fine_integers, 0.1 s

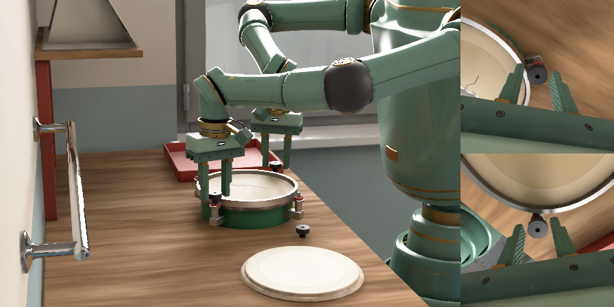R 399 -92 84, 0 0 -100, 88 -47 0, 37. L 578 85 85, 0 0 -100, 96 28 0, 37. Base. Camera 877 1514 583, -22 -94 -28, -97 22 0
39859,-9221,8368,26936,16130,-31,3711,57839,8506,8491,18885,25054,-15,3710,0,0,0

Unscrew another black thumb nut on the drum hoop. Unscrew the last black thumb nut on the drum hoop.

39868,-9200,8354,30122,8893,-67,3711,57861,8484,8435,24582,19477,66,3709,22,3,5
